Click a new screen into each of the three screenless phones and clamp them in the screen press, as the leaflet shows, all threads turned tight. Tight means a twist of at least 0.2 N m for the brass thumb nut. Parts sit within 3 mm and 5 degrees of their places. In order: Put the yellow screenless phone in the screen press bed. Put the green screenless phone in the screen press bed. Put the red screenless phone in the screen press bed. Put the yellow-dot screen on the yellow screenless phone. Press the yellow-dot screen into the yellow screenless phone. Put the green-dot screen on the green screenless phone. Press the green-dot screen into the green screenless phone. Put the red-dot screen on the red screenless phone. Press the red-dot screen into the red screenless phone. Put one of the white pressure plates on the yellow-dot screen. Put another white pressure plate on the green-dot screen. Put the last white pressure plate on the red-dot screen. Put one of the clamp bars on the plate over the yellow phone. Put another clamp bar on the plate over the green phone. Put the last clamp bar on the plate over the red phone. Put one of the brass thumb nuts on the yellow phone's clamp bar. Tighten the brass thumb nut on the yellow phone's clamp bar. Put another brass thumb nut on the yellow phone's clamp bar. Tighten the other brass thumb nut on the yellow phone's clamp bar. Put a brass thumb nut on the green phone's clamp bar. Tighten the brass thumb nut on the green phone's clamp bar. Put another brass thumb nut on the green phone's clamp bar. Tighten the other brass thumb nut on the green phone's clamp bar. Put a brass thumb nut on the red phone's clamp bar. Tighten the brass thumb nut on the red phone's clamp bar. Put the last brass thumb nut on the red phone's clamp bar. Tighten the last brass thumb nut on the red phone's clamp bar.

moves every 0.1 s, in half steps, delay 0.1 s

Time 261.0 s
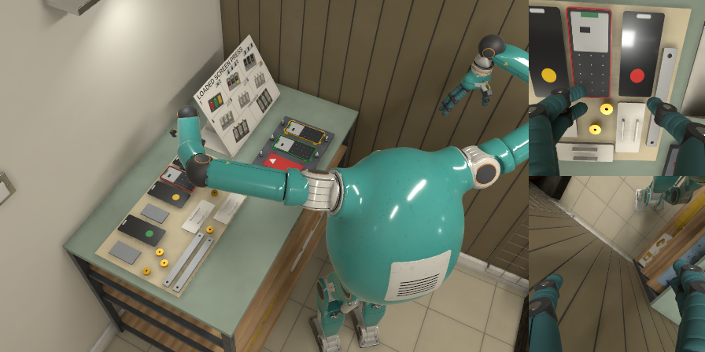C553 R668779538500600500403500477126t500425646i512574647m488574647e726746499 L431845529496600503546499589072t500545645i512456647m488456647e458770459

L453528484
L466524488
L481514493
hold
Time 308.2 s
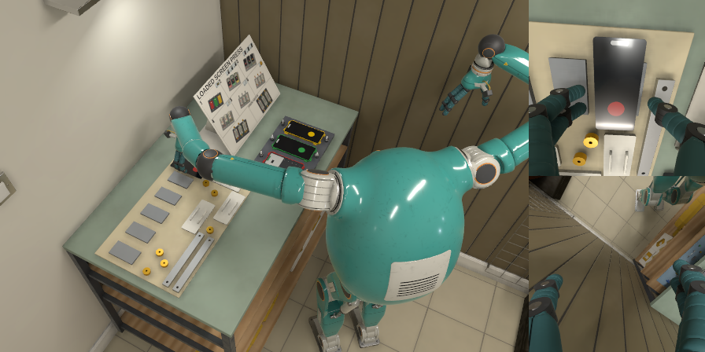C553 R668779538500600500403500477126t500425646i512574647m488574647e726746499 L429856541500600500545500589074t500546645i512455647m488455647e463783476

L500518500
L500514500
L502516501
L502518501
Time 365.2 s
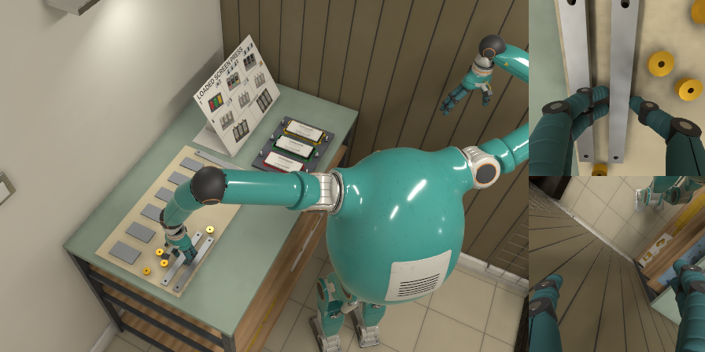C553 R668779538500600500403500477126t500425646i512574647m488574647e726746500 L433862442499600499412500547024t500523646i512482649m488483647e468740425

Li500505498m500501500
Lt500496499i500506498m500503499
Lt500493498i500509497m500505498
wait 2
L497478501
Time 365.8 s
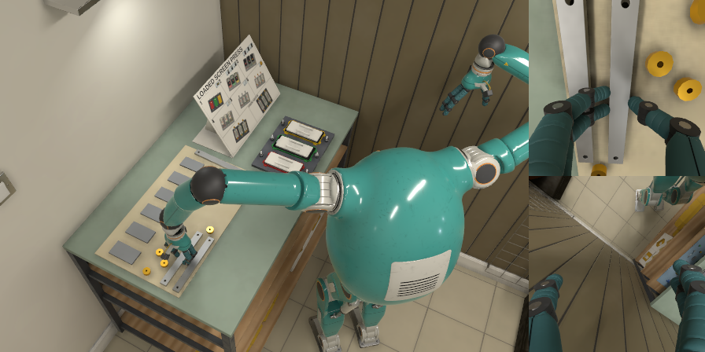C553 R668779538500600500403500477126t500425646i512574647m488574647e726746500 L432862442499600499412500547020t500522645i512485648m488485646e468740425

L499448504
L510422514502504501500
L525414532500508500500
L545444560500518500500t500497499i500504498m500503499
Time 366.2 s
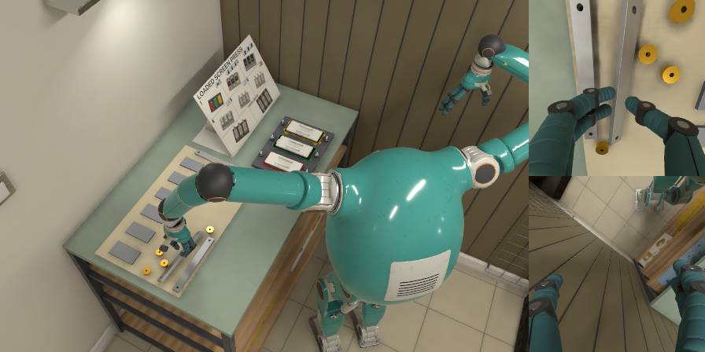C553 R668779538500600500403500477126t500425646i512574647m488574647e726746499 L434847446498600500413499550010t500517644i512492646m488487645e475731422

L561478587500526500500t500498500i500503499m500503500
L555496579500524500500t500499502i500502502m500501502
L529500540500514500500i500501502
Lt500498501i500502501m500502501
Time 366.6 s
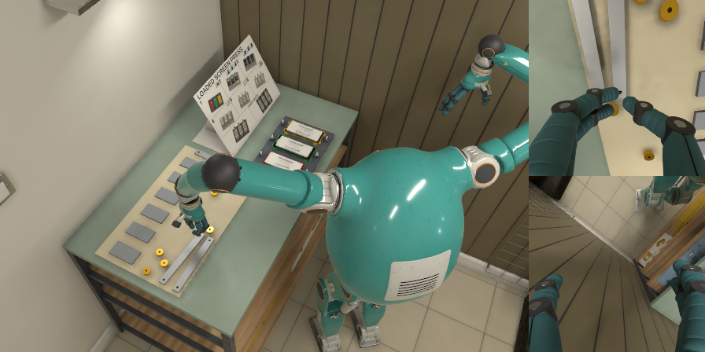C553 R667779539500600500403500477126t500425646i512574647m488574647e726746500 L444844460498600500422498563007t500516645i512494647m488489646e476728425

L500500500501500498500t500496500m500504500
Lt500495500m500505500
Lt500496500m500505500
L496502494t500505500i500488500m500492500
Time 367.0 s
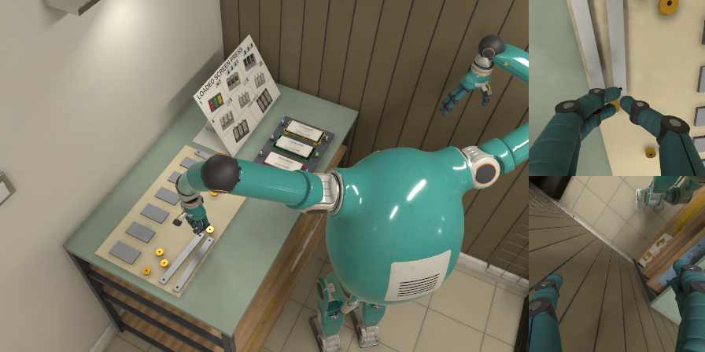C553 R667779538500600500403500477126t500425646i512574647m488574647e726746499 L444844460499600500422499563000t500511645i512496646m488493647e476728425

L483506477500496500500t500512500i500482500m500485500
L466512457500494500500
L454520437500492500500m500491500
L447522428500490500500
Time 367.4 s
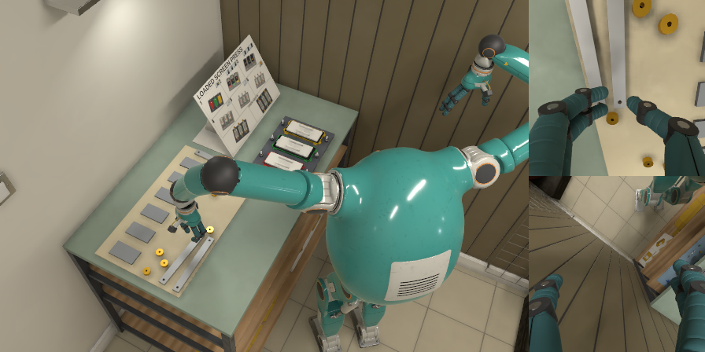C553 R668779538500600500403500477126t500425646i512574647m488574647e726746499 L438847451499600500420499560026t500522645i512480646m488480647e475730423

L448520431502490501500
L457518441502492501500
L467514455500494500500
L475508468498494499500
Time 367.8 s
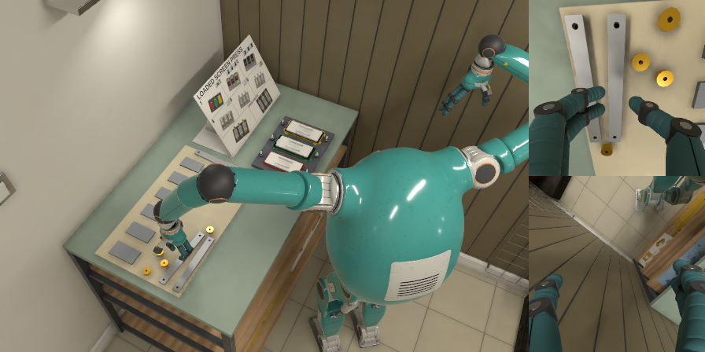C553 R667779538500600500403500477126t500425646i512574647m488574647e726746499 L429851438499600501416499555028t500523645i512478646m488478647e473734421

L487504483
hold
hold
L511508512
